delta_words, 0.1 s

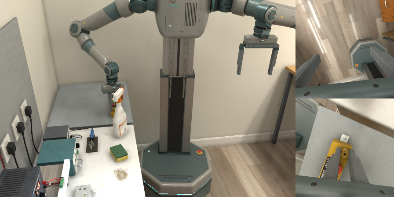R -221 884 1514, -1 100 -2, -93 -2 -37, 21. L 478 505 1176, 0 100 0, -100 0 4, 128. Base. Camera 948, -1 48 88, 100 1 0

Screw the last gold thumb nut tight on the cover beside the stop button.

R right 0 tipnear 1 cw 33 tipright 1 close 6 L right 0 tipaway 0 B500500500
